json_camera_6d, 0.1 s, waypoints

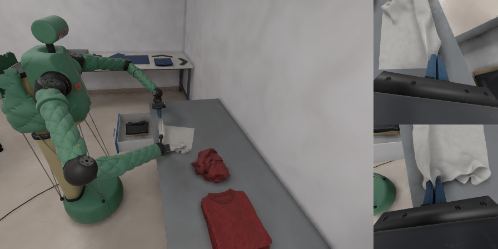R -162 179 1378, 6 11 99, 97 -25 -3, 2. L -236 -68 1641, 10 99 -6, -89 11 44, 2. Base. Camera 1814, 5 -81 -58
{"right": {"position": [-0.162, 0.179, 1.378], "rotation": [-0.245, -0.962, 0.121, 0.968, -0.250, -0.031], "gripper": 0.002}, "left": {"position": [-0.236, -0.068, 1.641], "rotation": [-0.448, -0.007, -0.894, -0.889, 0.110, 0.445], "gripper": 0.002}, "base": [0.000, 0.000, 0.000]}

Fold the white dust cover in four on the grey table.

{"right": {"position": [-0.162, 0.178, 1.378], "rotation": [-0.241, -0.963, 0.117, 0.969, -0.246, -0.030], "gripper": 0.020}, "left": {"position": [-0.236, -0.068, 1.641], "rotation": [-0.447, -0.007, -0.894, -0.890, 0.109, 0.444], "gripper": 0.000}, "base": [-0.001, 0.000, 0.000]}
